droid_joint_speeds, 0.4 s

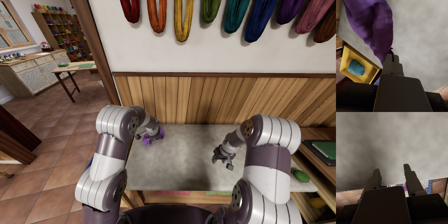R joints 22 11 33 108 6 24 -28, 386 -303 966, 8 1 -100, 0 -100 -1, 50. L joints -15 31 3 106 -25 27 -33, 520 115 1010, 29 11 -95, -89 -35 -31, 2. Torso joints 740. Base. Camera 40 10 1629, 78 0 -63, 0 -100 1

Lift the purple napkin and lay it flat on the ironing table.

[0.00, 0.00, 0.00, 0.00, 0.00, 0.00, 0.00, 0.47, -0.22, -0.41, 0.01, 0.25, -0.35, 0.02, 0.34, 0.97, 0.000, 0.000, 0.000, 0.000]
